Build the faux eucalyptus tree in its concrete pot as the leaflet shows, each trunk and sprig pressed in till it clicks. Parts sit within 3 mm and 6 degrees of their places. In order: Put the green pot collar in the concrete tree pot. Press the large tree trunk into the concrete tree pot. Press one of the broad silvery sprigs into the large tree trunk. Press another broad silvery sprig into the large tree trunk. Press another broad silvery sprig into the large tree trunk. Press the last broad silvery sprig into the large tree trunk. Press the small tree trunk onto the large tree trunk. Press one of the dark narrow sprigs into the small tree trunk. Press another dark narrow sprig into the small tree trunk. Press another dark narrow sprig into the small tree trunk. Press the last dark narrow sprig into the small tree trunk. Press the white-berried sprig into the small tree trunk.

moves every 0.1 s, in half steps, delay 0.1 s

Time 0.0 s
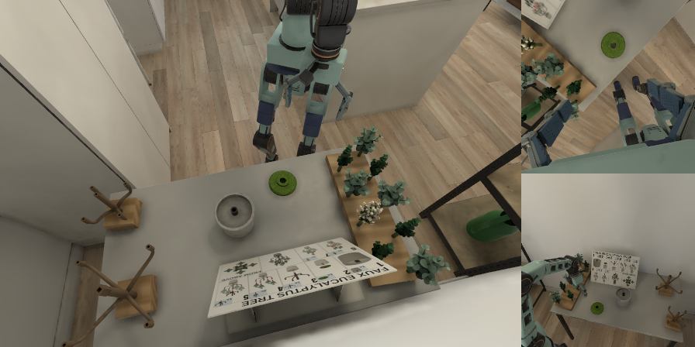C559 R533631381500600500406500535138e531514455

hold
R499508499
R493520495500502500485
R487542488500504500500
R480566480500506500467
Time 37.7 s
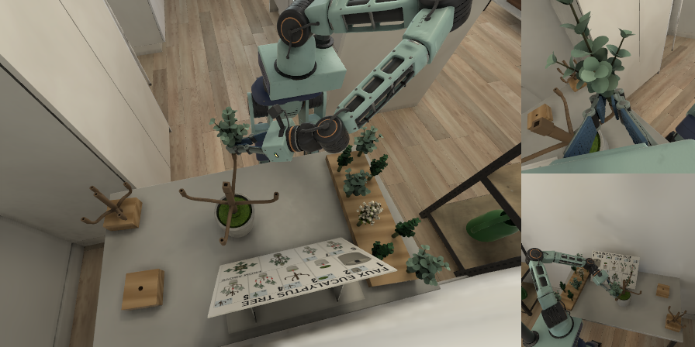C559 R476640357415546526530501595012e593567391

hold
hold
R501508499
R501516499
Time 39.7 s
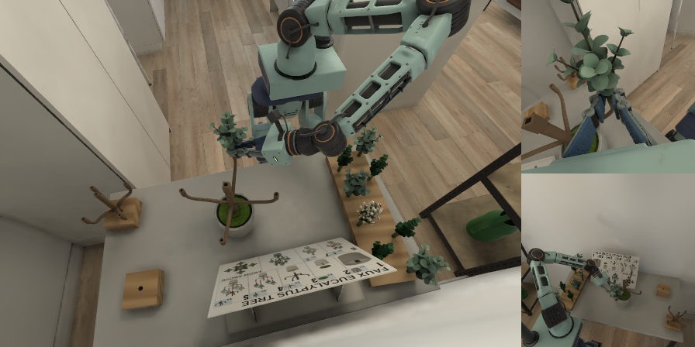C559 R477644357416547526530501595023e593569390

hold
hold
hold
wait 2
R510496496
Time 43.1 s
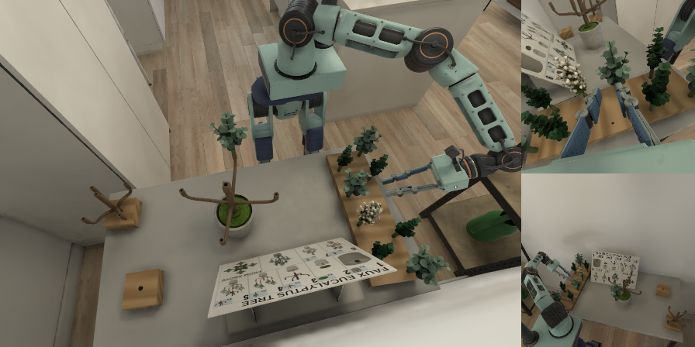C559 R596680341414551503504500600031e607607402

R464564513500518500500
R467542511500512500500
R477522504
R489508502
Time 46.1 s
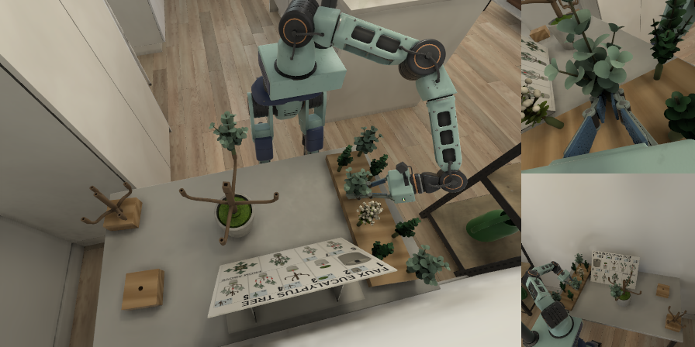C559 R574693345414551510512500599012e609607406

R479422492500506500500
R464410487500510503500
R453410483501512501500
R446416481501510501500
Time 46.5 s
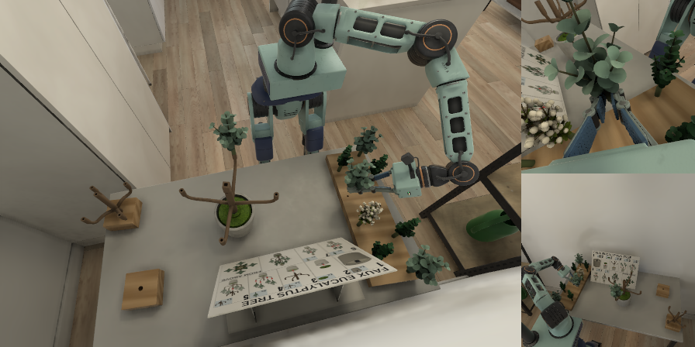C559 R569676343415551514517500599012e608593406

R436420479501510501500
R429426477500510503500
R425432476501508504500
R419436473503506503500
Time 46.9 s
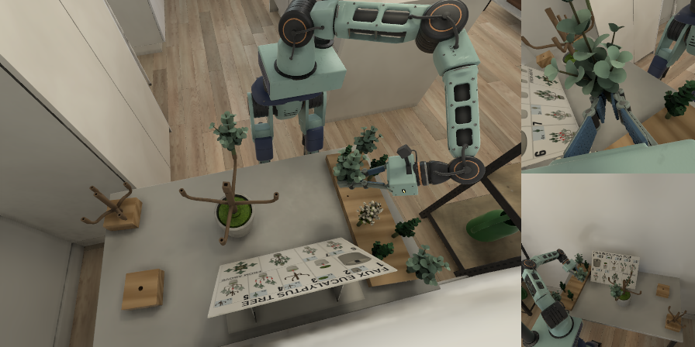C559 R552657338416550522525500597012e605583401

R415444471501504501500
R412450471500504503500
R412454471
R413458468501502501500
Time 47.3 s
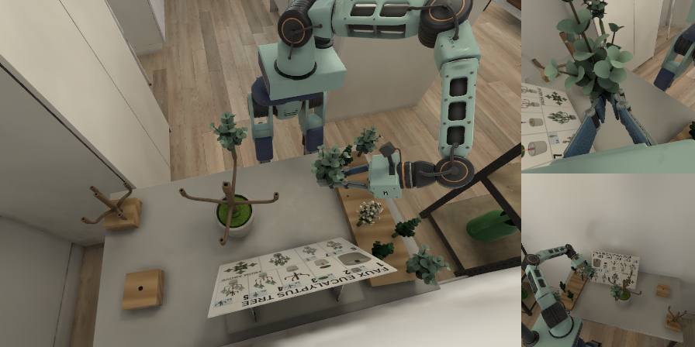C559 R536647333417549525528499596012e599576394

R410462468501502501500
R410466468500502503500
R421472471
R439478477500500503500e480502475
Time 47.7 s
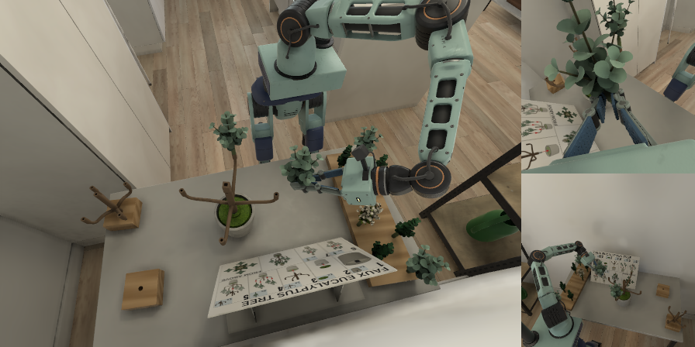C559 R514638325417548527530499595012e592573386

R458488483e488506484
R472496490
hold
R497500500
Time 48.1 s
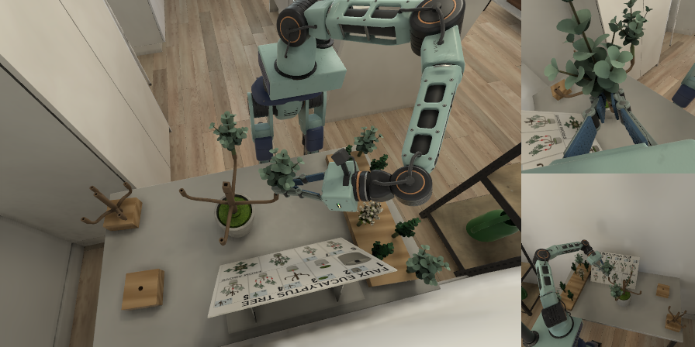C559 R507636322416547527530499595012e589574383

hold
hold
R500506500
R499512499
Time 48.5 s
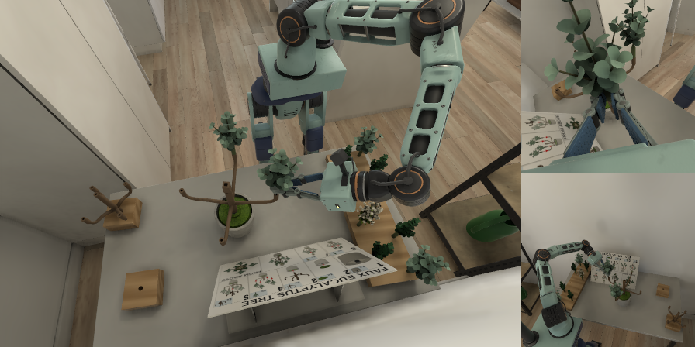C559 R507637322416547527530499595012e590574383

R500516497
R500516500
R500512500
R500508500
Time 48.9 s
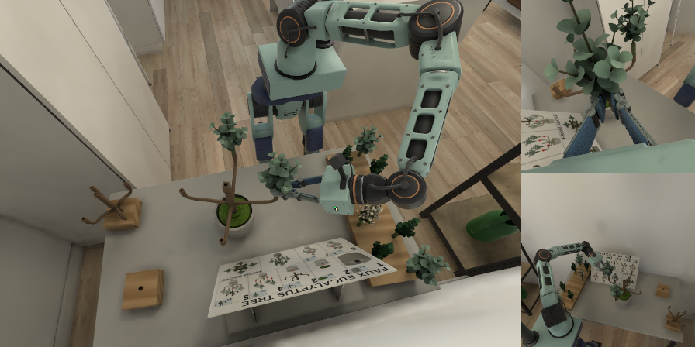C559 R507640322416547527530499595012e590576382

R500504500
R500502500
hold
hold
R500508500
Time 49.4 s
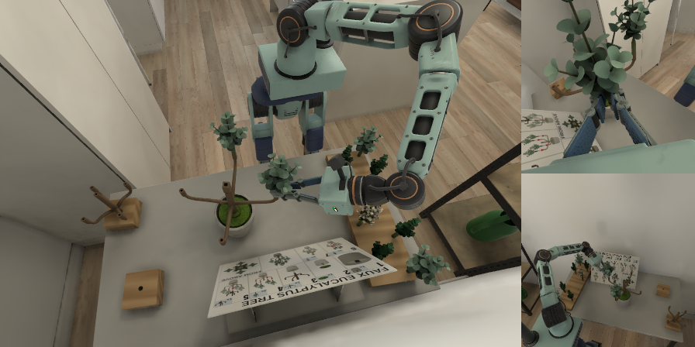C559 R507641322416547527530499595012e589577382

R500516500
R500522500
R500526500
R500524500
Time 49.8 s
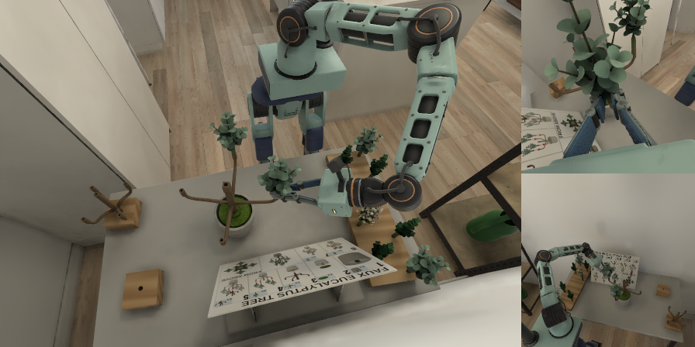C559 R507644322415546527530500595012e590579381

R500524500
hold
hold
R499518499502500496500
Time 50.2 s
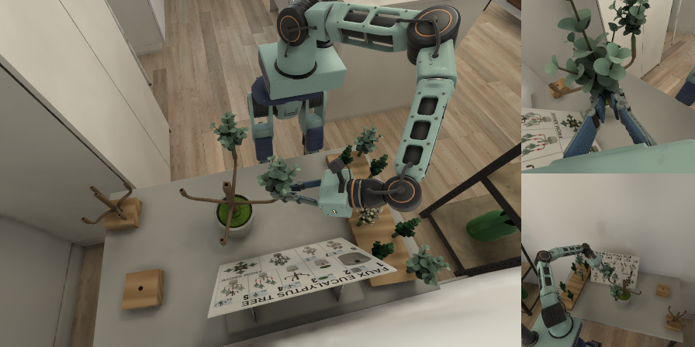C559 R508644322415546527530500595012e590579381

R499510499
R499502499
R501496499
hold
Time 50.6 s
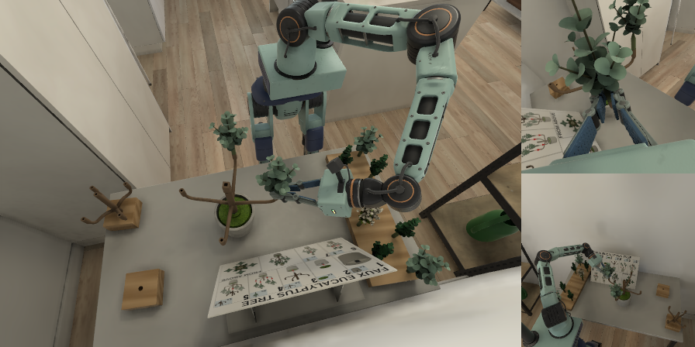C559 R507644322416547527530499595012e590578382

R501496499
hold
hold
R501498499501500499519
R501502499
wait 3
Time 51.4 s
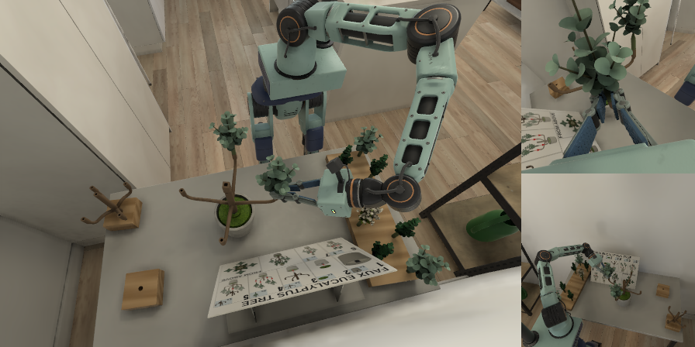C559 R507644322416547527530499595012e590578381

hold
hold
hold
hold
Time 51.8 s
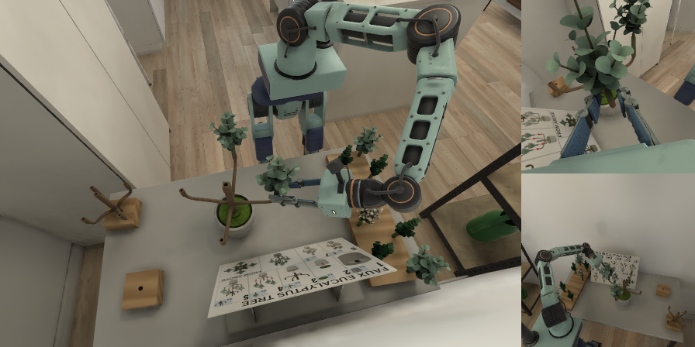C559 R507644322416547527530498595031e589578381

R510494496
R523488493
R540478488
R559472488
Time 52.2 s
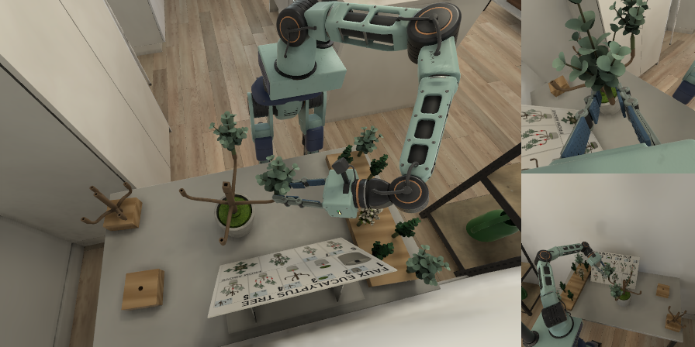C559 R514640320416547527530498595031e590578382

R581472492500496500500
R596478500500494500500
R604486512500492500500
R603496523500490500500
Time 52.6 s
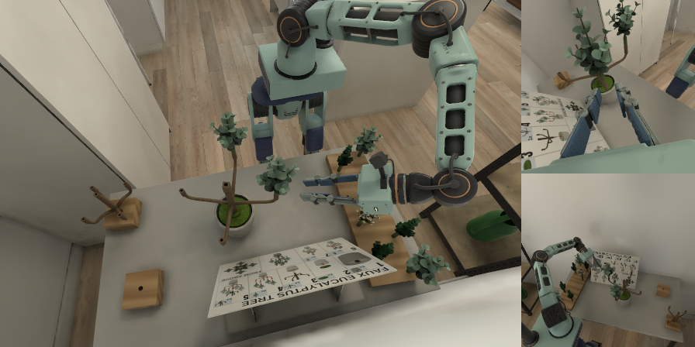C559 R533636321415548523526499597031e595576388

R601504533499490499500
R602510540500488497500
R598516544500486497500
R596520548500486497500
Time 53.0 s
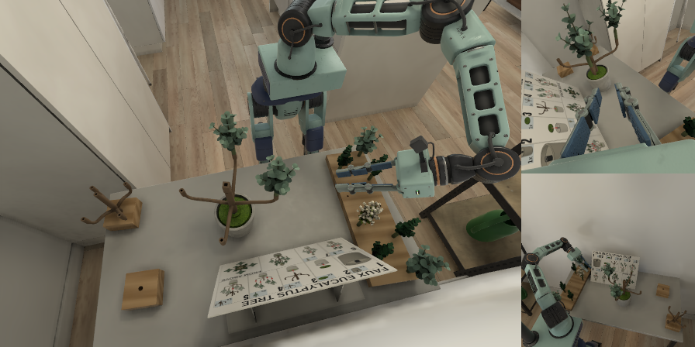C559 R557639330414549513515499599031e602575401

R593522551499486499500
R592524555501484499500e530508567
R587526556501484499500e527512564
R586528557500484497500
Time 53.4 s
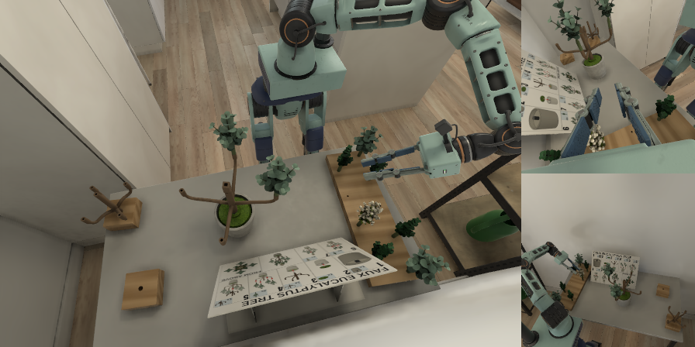C559 R575643341413550504504499600031e609577416

R584530559500484497500
R583532560500484497500
R581534561500486497500
R577536565500486497500
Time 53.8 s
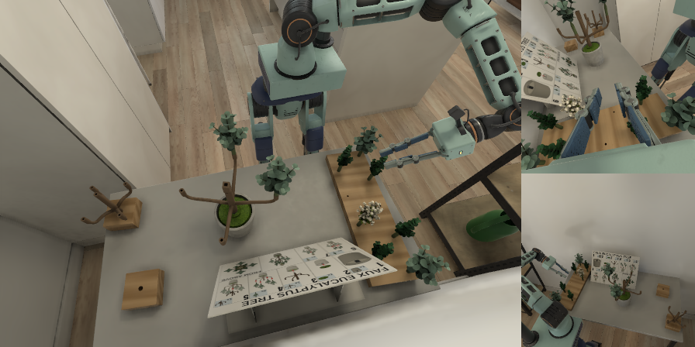C559 R593650354415552493491499600031e613579428

R575540570500486497500
R572544572500488497500
R564548572500490500500
R557554573500492500500
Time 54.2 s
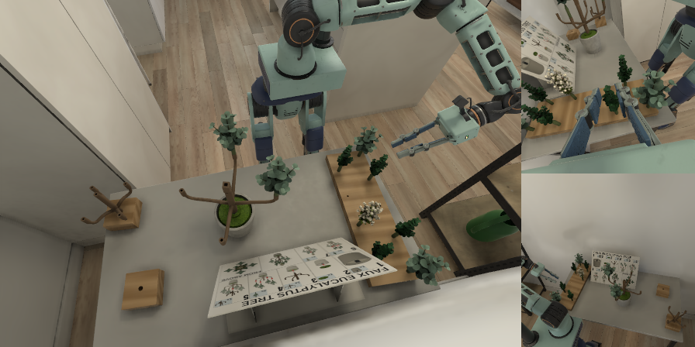C559 R609660370416552484481500598031e615584439

R545560575
R532568576
R513574572500504500500
R494578562501508501500
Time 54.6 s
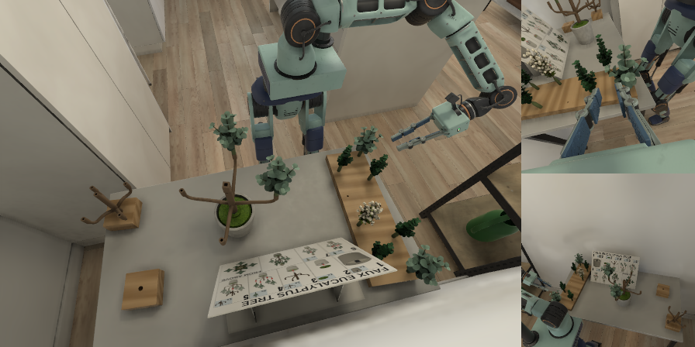C559 R616674386416552483480500598031e616594446

R473570545501510501500
R460558527500508500500e500526518
R465538512500504500500
R476520503500502500500
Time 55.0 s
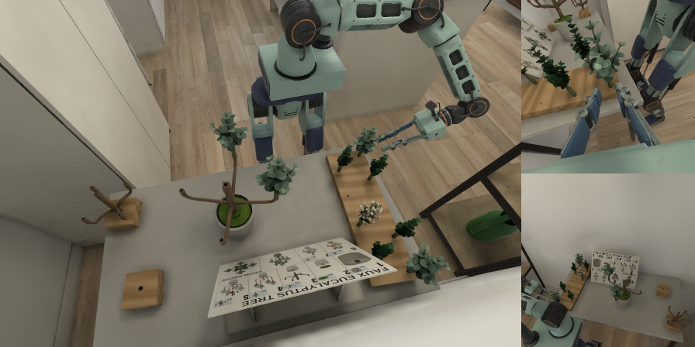C559 R609687393415551487485500599031e616600449

hold
R497502500
hold
hold
R483510496
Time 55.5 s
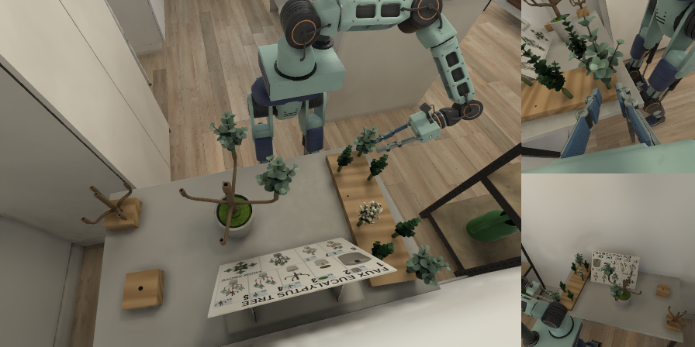C559 R608688393415551488486500599031e616600449

R465522494
R455528492499500501500
R455528492
R459526493
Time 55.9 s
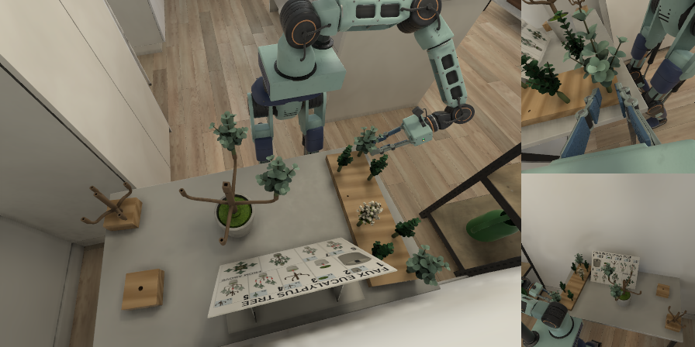C559 R599694391414550488486501599031e616602451

R466518495
R476512497
R487508498
R494504500
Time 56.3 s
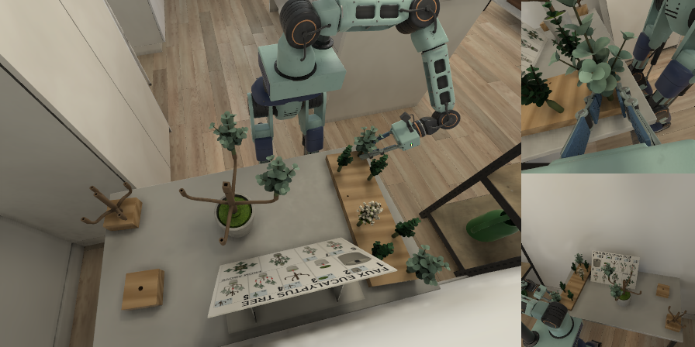C559 R594697390414550487486501599031e616602451

hold
hold
R500500500500500500469
hold
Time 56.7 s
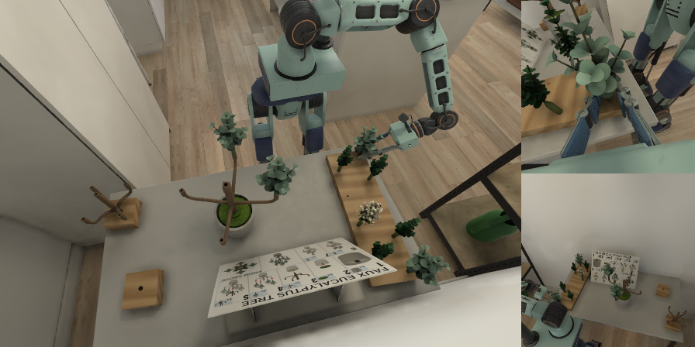C559 R593697390415550487486501599030e616602451

hold
hold
hold
hold
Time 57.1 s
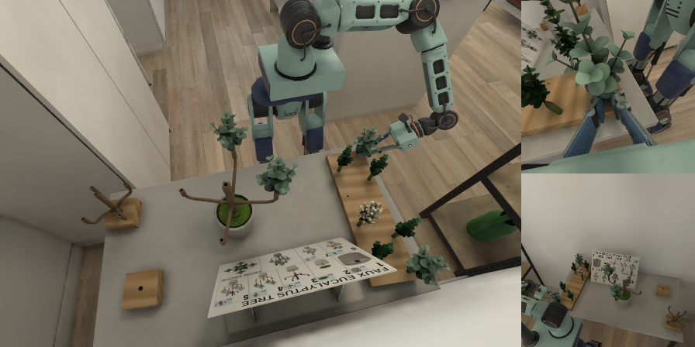C559 R593697390414550487486501599012e616602451

hold
hold
R500488500
R500472500
R497448497500502500500
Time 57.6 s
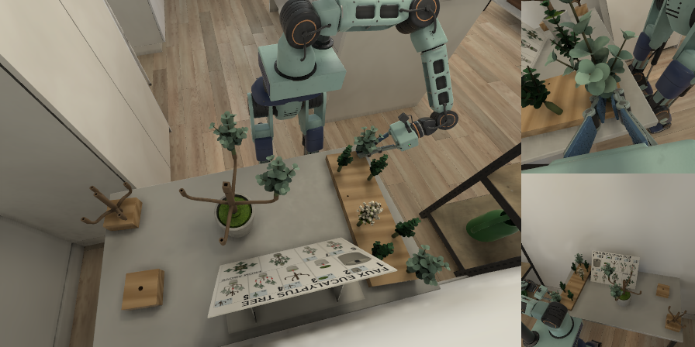C559 R593694390415551487486501599011e616600452

R492430494500504500500
R480414486500510500500
R467404481500514503500
R456400475500518503500e493436483
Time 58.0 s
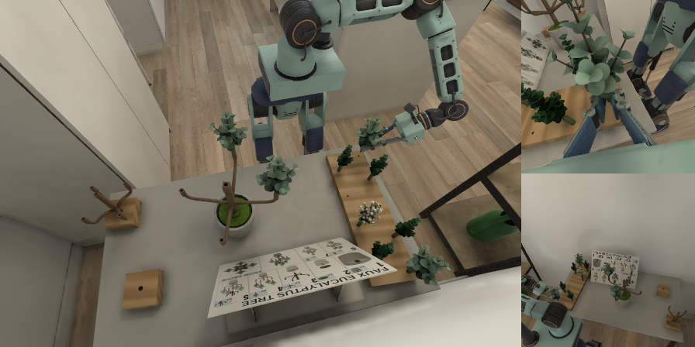C559 R590679388414551492491501600011e614586452

R449404473501520501500e490438480
R445408468501520501500
R441410467500518503500
R437412465500518503500
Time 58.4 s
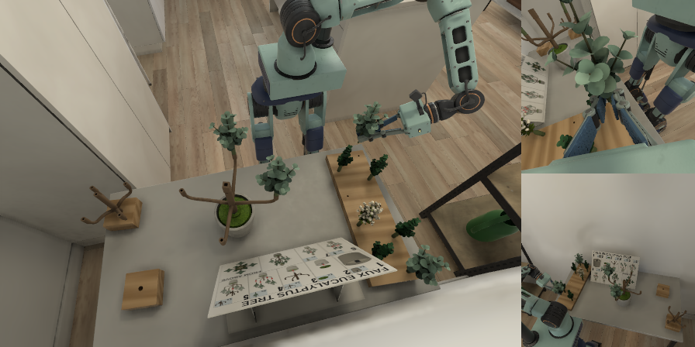C559 R579658382414551505505500600011e612572446

R434418465500518503500
R431422462500518503500
R429424462499518501500
R424426460500516500500
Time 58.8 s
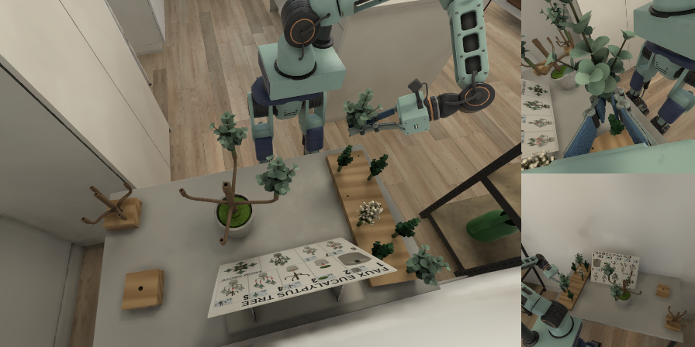C559 R564640374415551516519500598011e607561437

R422432460501516501500
R420438459500516503500
R416440457499516501500
R412444458500516500500
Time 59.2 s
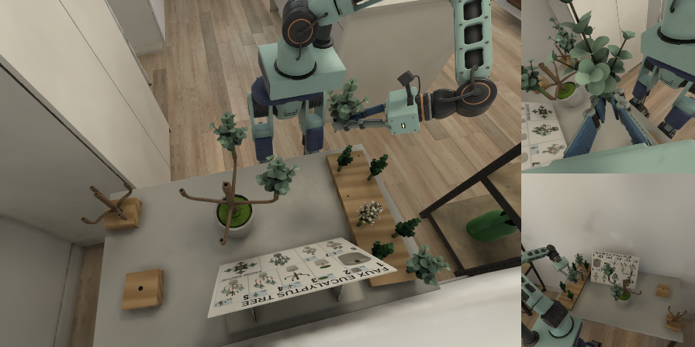C559 R544624364419551529534500594011e602554425

R409448458500514500500
R410456457500512503500
R408460456500514503500
R402466456499514501500
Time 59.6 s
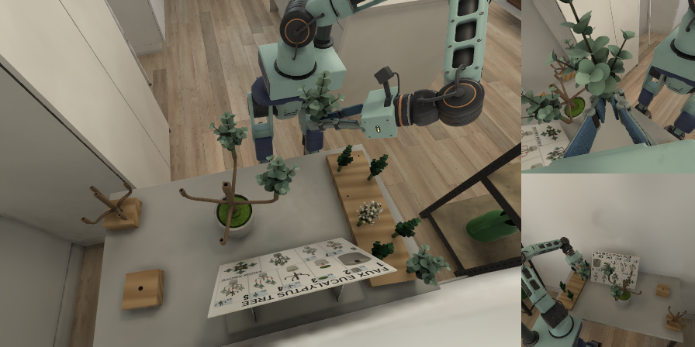C559 R524614355423551538544500590011e595552410

R399472456500512500500
R400480457500512500500
R398486457499512501500
R398494460499510501500
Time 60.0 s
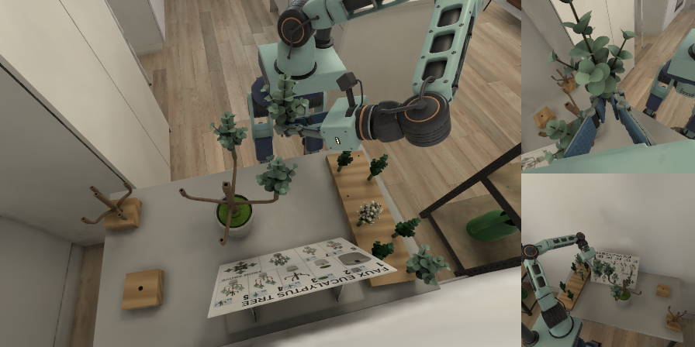C559 R505609346427551546553500585011e584553392

R398500460500510500500
R396510461500512500500
R396518461499512501500
R396524464497510500500
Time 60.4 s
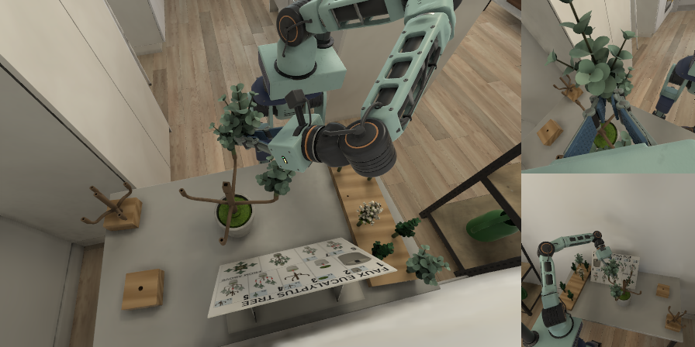C559 R479610337432550554562500578011e569559374

R397532466497510500500
R400542469500510500500
R404550470500508500500
R409560473497508500500
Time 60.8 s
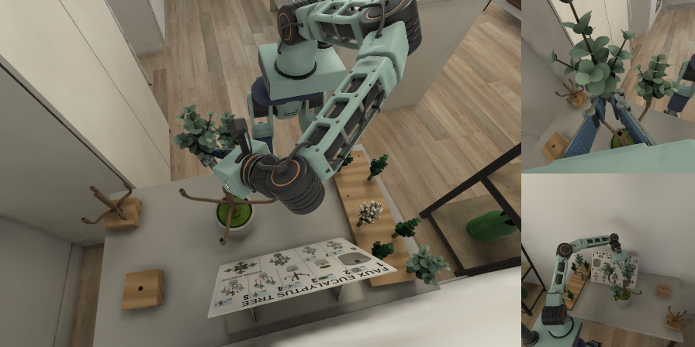C559 R460617331437550559568499573011e549569360

R416566478497508500500
R430568482499508501500
R450564486499506501500
R475548493
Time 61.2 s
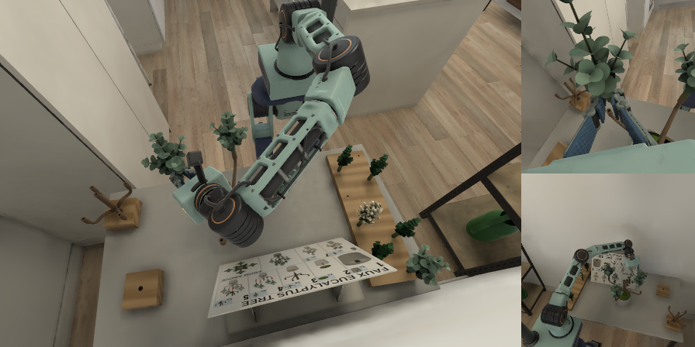C559 R442632326441550564574500568011e531582353

R489532497499500499500
R497516497
hold
hold
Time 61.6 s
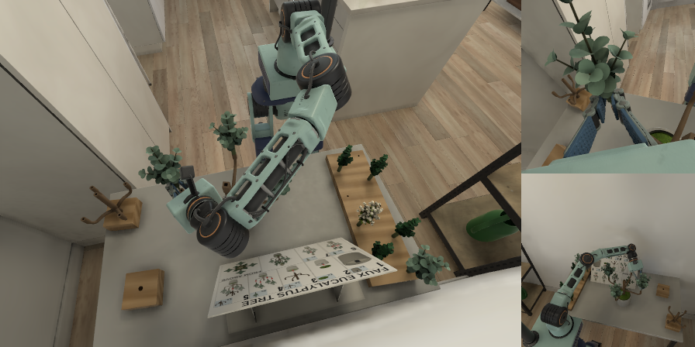C559 R440636325442551563574500568011e529585353

hold
R504506502
R505512503
R503514503
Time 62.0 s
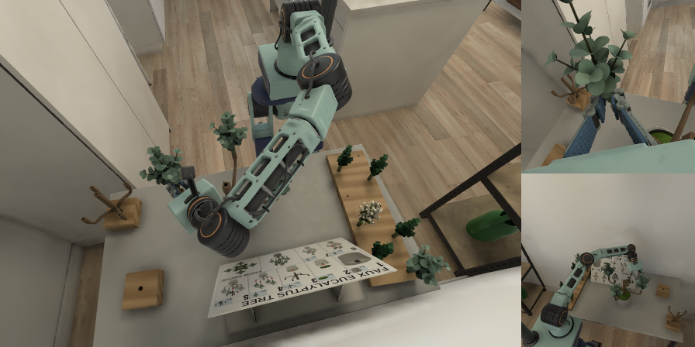C559 R441637326442551563574500568011e530585353

R501516501
R500514500
R500510500
hold
